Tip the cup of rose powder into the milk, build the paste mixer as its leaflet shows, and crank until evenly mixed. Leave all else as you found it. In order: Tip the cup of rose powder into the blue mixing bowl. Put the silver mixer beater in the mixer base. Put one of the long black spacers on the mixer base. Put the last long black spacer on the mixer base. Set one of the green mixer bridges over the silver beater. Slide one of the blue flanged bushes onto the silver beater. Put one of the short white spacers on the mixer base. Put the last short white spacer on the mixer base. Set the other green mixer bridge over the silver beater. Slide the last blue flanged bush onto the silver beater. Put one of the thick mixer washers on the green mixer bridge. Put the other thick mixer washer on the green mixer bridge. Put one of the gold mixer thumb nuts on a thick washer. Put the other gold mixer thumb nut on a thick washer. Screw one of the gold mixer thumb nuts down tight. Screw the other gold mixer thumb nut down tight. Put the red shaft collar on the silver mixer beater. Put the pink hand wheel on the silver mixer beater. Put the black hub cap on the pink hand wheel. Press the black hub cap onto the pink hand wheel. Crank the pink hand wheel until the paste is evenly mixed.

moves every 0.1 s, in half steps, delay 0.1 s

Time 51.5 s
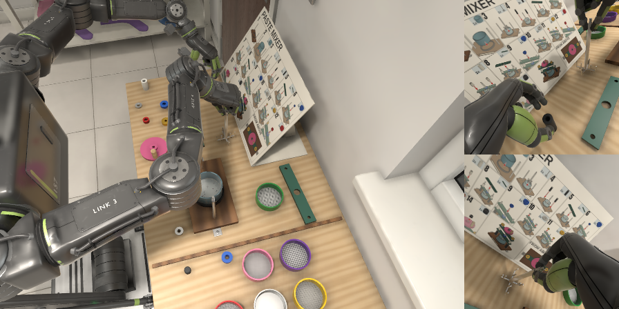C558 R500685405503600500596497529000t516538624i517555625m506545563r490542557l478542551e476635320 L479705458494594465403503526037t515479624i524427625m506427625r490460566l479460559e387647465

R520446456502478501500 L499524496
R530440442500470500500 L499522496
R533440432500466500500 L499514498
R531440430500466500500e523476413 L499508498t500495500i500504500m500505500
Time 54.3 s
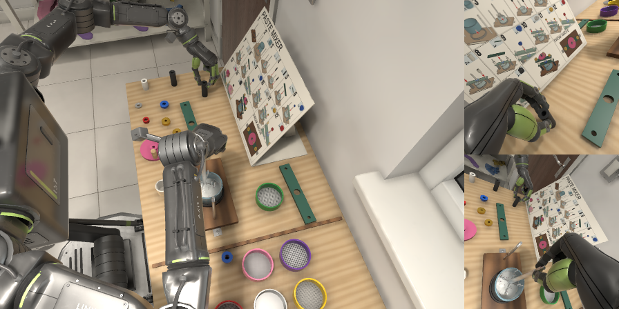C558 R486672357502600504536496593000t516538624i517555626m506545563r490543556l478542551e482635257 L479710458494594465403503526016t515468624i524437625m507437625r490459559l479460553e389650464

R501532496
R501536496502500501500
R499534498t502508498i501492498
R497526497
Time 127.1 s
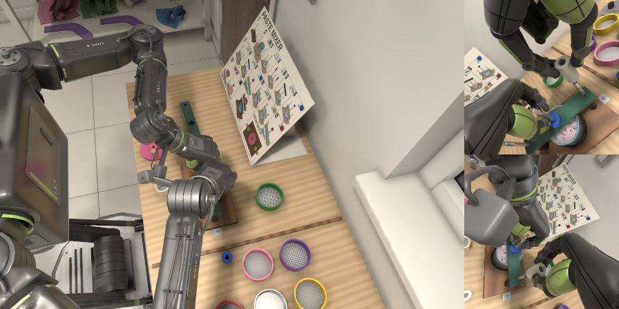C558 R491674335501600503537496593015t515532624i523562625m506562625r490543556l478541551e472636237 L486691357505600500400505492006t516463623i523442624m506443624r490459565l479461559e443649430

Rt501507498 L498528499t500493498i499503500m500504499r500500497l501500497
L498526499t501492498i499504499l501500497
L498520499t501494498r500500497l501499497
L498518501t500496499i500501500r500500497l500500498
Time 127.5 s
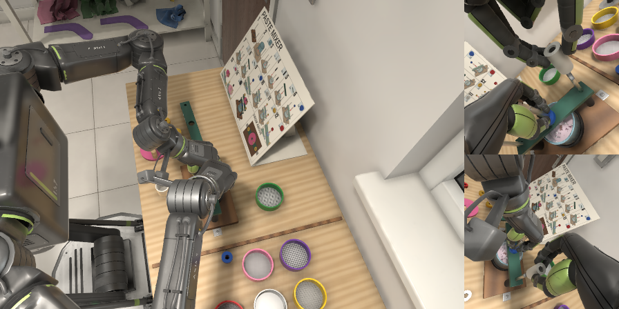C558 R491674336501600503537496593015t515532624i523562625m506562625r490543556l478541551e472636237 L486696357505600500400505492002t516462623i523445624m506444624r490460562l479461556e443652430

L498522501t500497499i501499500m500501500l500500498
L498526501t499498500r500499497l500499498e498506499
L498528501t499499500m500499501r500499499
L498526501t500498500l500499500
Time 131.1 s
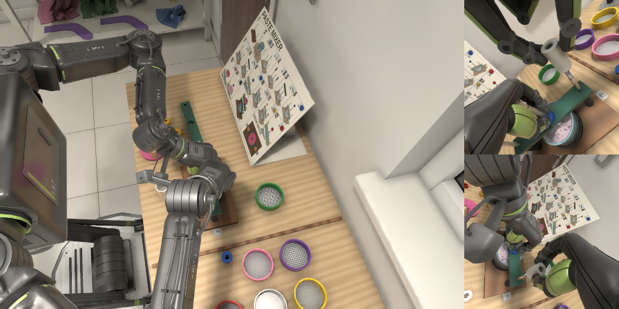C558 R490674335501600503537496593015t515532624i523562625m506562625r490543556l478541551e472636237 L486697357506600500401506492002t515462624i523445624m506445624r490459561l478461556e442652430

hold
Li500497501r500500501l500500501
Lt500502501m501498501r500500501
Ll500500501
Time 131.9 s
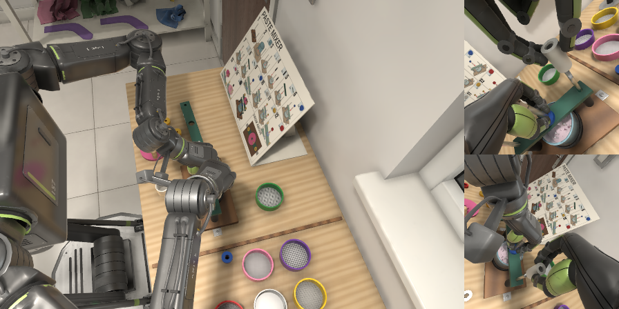C558 R490674335501600503537496593015t515532624i523562625m506562625r490543556l478541551e472636237 L486697357506600500401506492003t515462624i523445624m506444624r490460564l479461558e442652430

hold
hold
hold
hold
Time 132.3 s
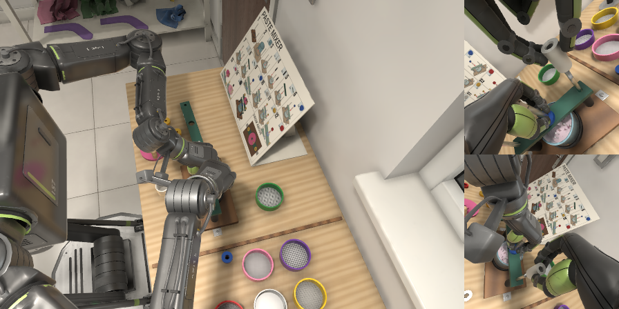C558 R490674335501600503537496593015t515532624i523562625m506562625r490543556l478541551e472636237 L486697357506600500401506492003t515462624i523445624m506444624r490459564l479461558e442652430

hold
hold
hold
hold
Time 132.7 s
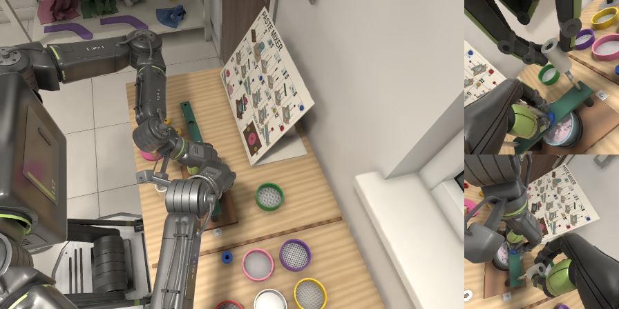C558 R490674335501600503537496593015t515532624i523562625m506562625r490543556l478541551e472636237 L486697357506600500401506492003t515462624i523445624m506444624r490459564l479461558e442652430

hold
hold
hold
hold
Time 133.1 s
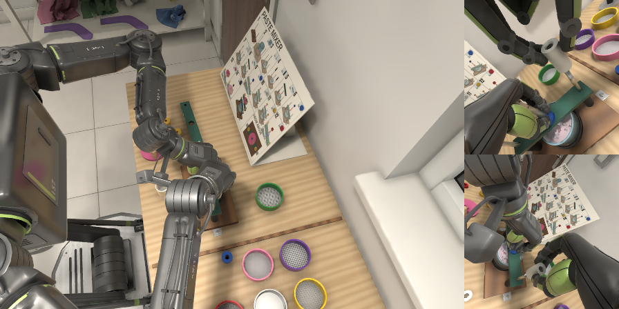C558 R490674335501600503537496593015t515532624i523562625m506562625r490543556l478541551e472636237 L486697357506600500401506492003t515462624i523445624m506444624r490459564l479461558e442652430

hold
hold
hold
hold
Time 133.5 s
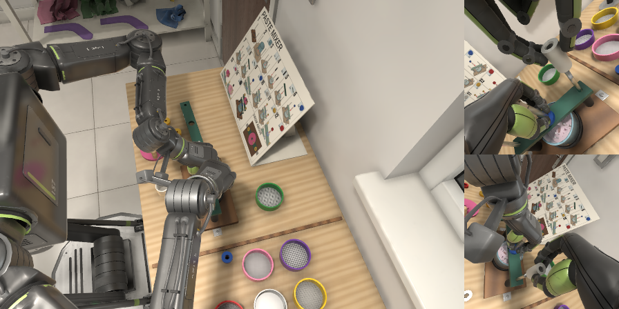C558 R490674335501600503537496593015t515532624i523562625m506562625r490543556l478541551e472636237 L486697357506600500401506492003t515462624i523445624m506444624r490459564l479461558e442652430

hold
hold
hold
hold
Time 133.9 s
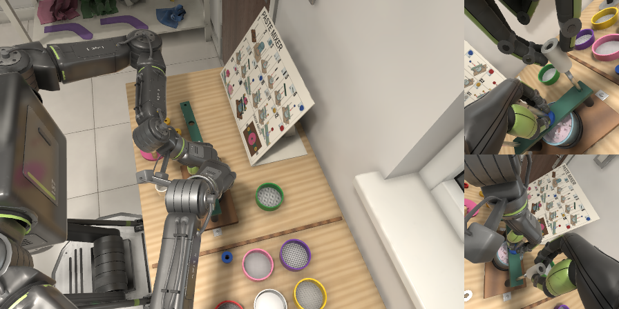C558 R490674335501600503537496593015t515532624i523562625m506562625r490543556l478541551e472636237 L486697357506600500401506492003t515462624i523445624m506444624r490459564l479461558e442652430

hold
hold
hold
hold
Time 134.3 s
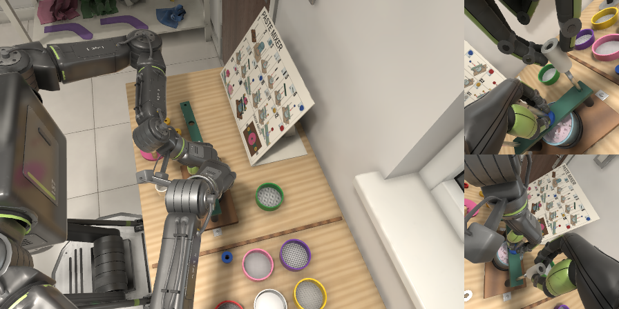C558 R490674335501600503537496593015t515532624i523562625m506562625r490543556l478541551e472636237 L486697357506600500401506492003t515462624i523445624m506444624r490459564l479461558e442652430

hold
hold
hold
hold
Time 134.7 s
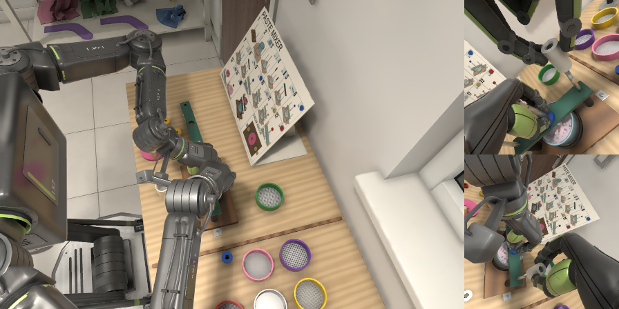C558 R490674335501600503537496593015t515532624i523562625m506562625r490543556l478541551e472636237 L486697357506600500401506492003t515462624i523445624m506444624r490459564l479461558e442652430

hold
Rt500507498i500497499m499494497
hold
hold
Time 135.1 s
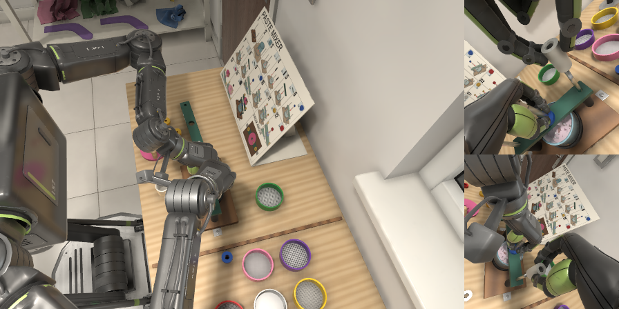C558 R490674335501600503537496593015t515532624i523562625m506561624r490543556l478541551e472636237 L486697357506600500401506492003t515462624i523445624m506444624r490459564l479461558e442652430

hold
hold
hold
hold
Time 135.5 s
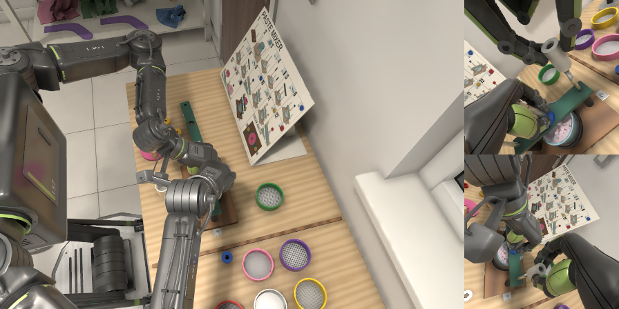C558 R490674335501600503537496593015t515532624i524562625m506561624r490543556l478541551e472636237 L486697357506600500401506492003t515462624i523445624m506444624r490459564l479461558e442652430

hold
hold
hold
Ri500498500m500496499
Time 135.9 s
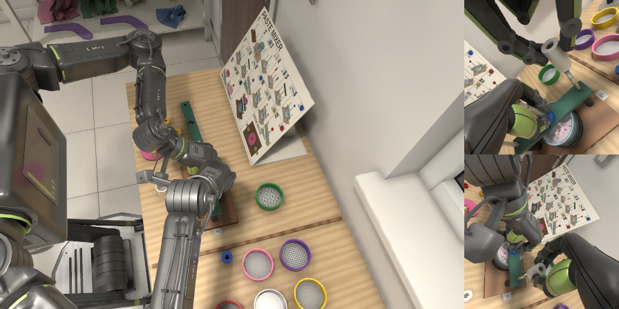C558 R490674335501600503537496593015t515532624i524562625m506561624r490543556l478541551e472636237 L486697357506600500401506492003t515462624i523445624m506444624r490459564l479461558e442652430

hold
hold
hold
hold
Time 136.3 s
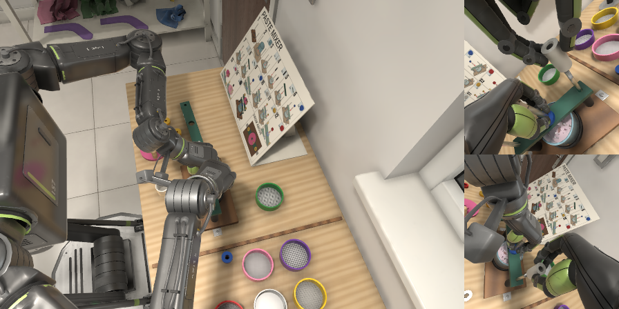C558 R490674335501600503537496593015t515532624i524562625m506561625r490543556l478541551e472636237 L486697357506600500401506492003t515462624i523445624m506444624r490459564l479461558e442652430

hold
hold
hold
hold
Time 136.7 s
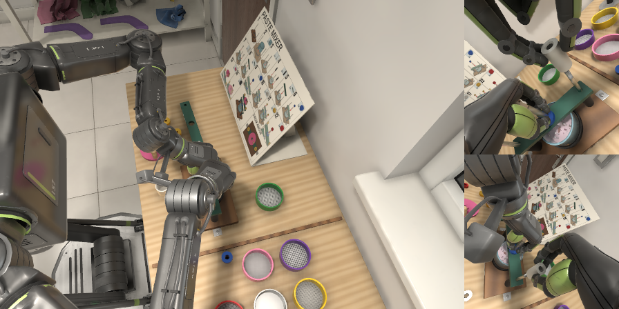C558 R490674335501600503537496593015t515532624i524562625m506561625r490543556l478541551e472636237 L486697357506600500401506492003t515462624i523445624m506444624r490459564l479461558e442652430

hold
hold
hold
hold
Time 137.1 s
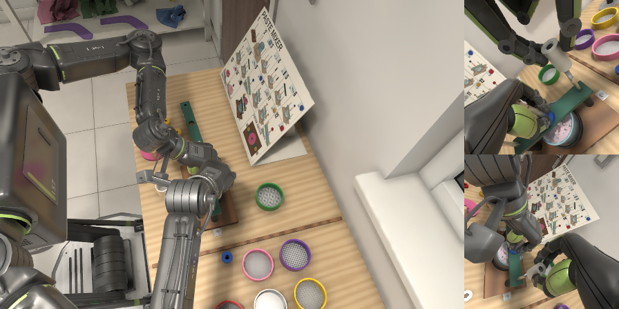C558 R490674335501600503537496593015t515532624i524562625m506561625r490543556l478541551e472636237 L486697357506600500401506492003t515462624i523445624m506444624r490459564l479461558e442652430

hold
hold
hold
hold
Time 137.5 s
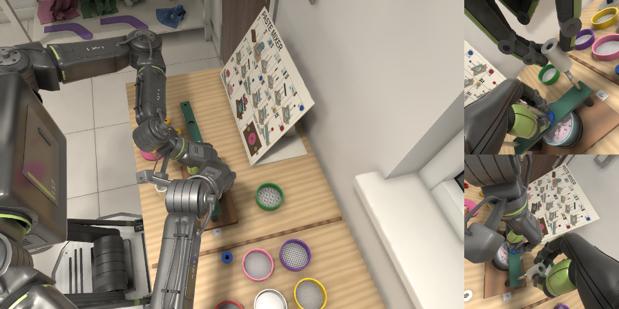C558 R490674335501600503537496593015t515532624i524562625m506561625r490543556l478541551e472636237 L486697357506600500401506492003t515462624i523445624m506444624r490459564l479461558e442652430

hold
L497516503
L497502503
L499474502
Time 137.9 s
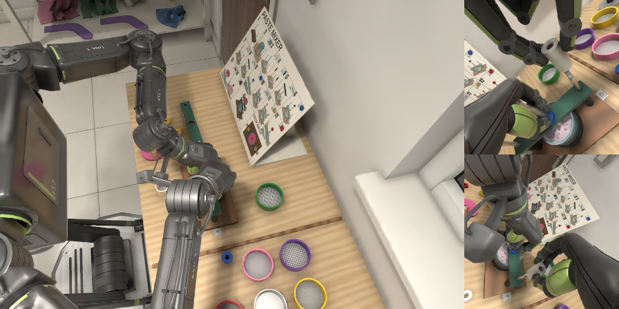C558 R490674335501600503537496593015t515532624i524562625m506561625r490543556l478541551e472636237 L486697357505600500400505492003t516462624i523445625m506444624r490459564l479461558e442652430

L499442502
L496418501t500499499i500501500m500501500
L493412502t500505499i500494500m500494500r500500502l500500502e510446501
Ri499497499 L491418510t500517499i500485500m500484500
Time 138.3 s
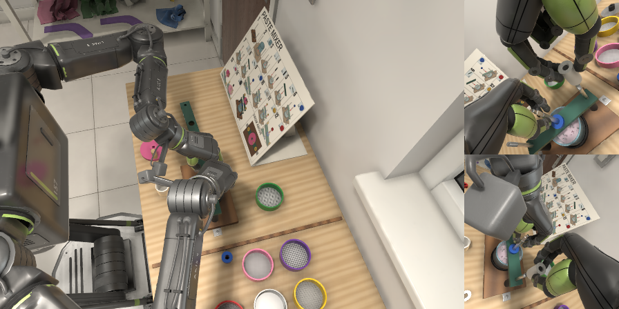C558 R491674336501600503537496593015t515532624i524562625m506561625r490543556l478541551e472636237 L486684357505600500400505492007t515465624i524443625m506443625r490460564l479461558e444647430

L485430525t500515500
L473446547500502500500t500509500i500491500
L462462566500504500500
L456474581500504500500
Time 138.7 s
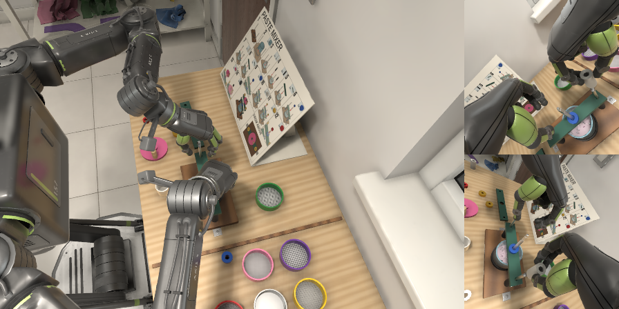C558 R491674335501600504537496593015t515532624i524562625m506561625r490543556l478541551e472636237 L482670364505600500400505493037t515479624i524428625m506428625r490459566l479461560e441638435

L454482589500504500500
L460490595500504500500e402496580
L470492598500504500500
L476496599502504501500
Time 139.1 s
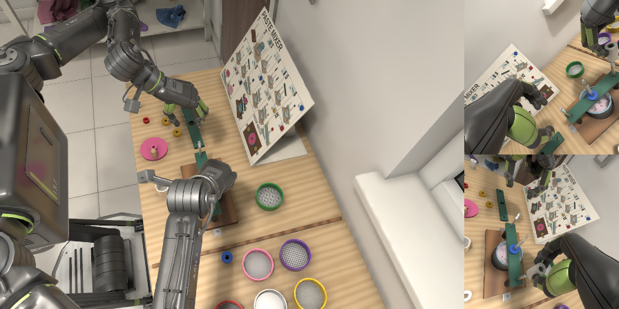C558 R491674336501600503537496593015t515532624i524562625m506561625r490543556l478541551e472635237 L472667387506600500400506496038t515480624i524427625m506427625r490459566l479461560e417637456

L478500600501504502500
L474500597
L467504595500502500500
L457510592500504500500
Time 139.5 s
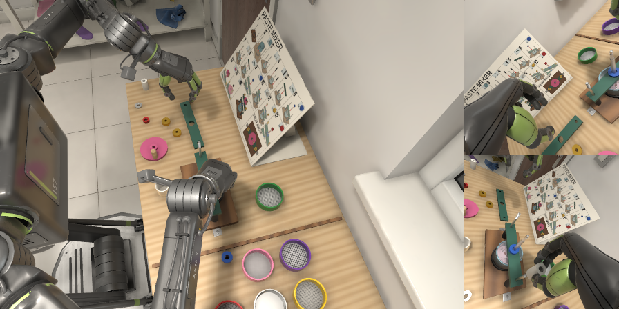C558 R491674336501600503537496593015t515532624i524562625m506561625r490543556l478541551e472636237 L467667409505600501400505499038t515480624i524427625m506427625r490459566l479461560e391637466

L452516587500504500500
L445522581
L440528577500502500500
L436536568500504500500e381474474
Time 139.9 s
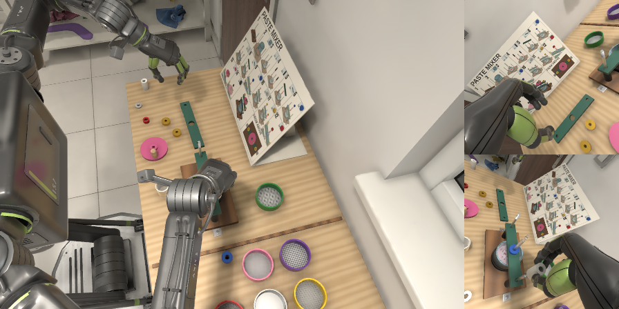C558 R491674336501600503537496593015t515532624i524562625m506561625r490543556l478541551e472636237 L455673428505600501400505501038t515480624i524427625m506427625r490459566l479461560e361632465

L434542561500504500500e395476466
L432548554500504500500
L433554550
L441560552502504501500
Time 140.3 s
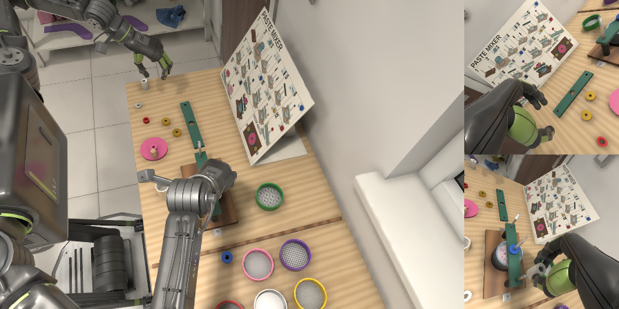C558 R491674336501600503537496593015t515532624i524562625m506561625r490543556l478541551e472636237 L440684441505600500400505504038t515480624i524427625m506427625r490459566l479461560e340626457

L448562556
L454564562500504500500
L458562563500504500500e486500490
L463558562502504501500e491510495
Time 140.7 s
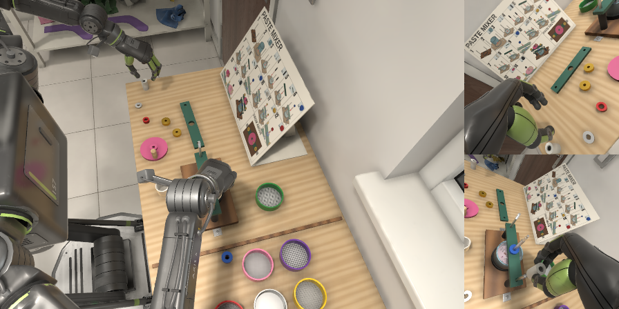C558 R490674336501600503537496593015t515532624i524562625m506561625r490543556l478541551e472636237 L430698454504600500400504507038t515480624i524427625m506427625r490459566l479461560e334623453

L469550556502504501500
L478534537
L487518519
L494508507
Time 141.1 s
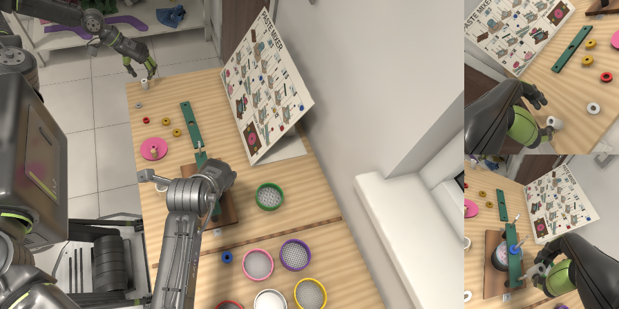C558 R490674336501600503537497593015t515532624i524562625m506561625r490543556l478541551e472636237 L425707463504600500400504509038t515480624i524427625m506427625r490459566l479461560e333625453

hold
hold
Ri499496499m501496499
hold
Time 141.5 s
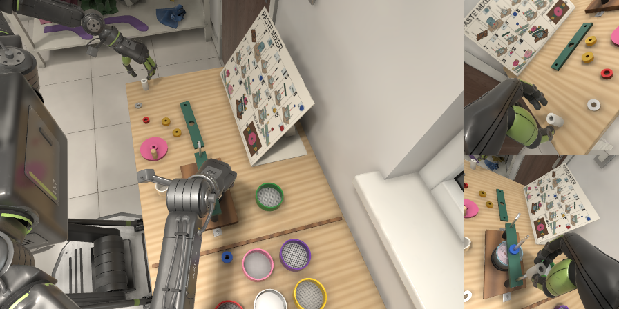C558 R490674336501600503537497593015t515532624i524562625m506561625r490543556l478541551e472636237 L424707464504600501401504509038t515480624i524427625m506427625r490459566l479461560e334626453

hold
hold
hold
hold
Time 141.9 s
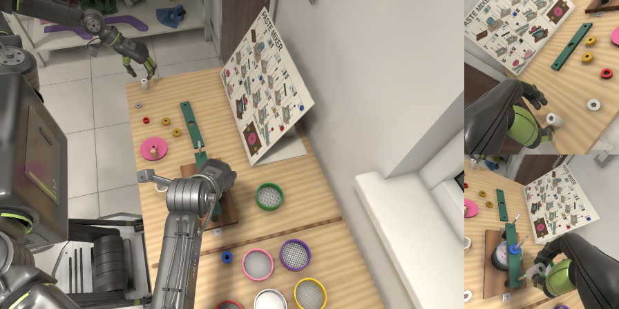C558 R490674336501600503537497593015t515532624i523562625m507562625r490543556l478541551e472636237 L424707464504600501401504509038t515480624i524427625m506427625r490459566l479461560e334626453

hold
hold
hold
hold
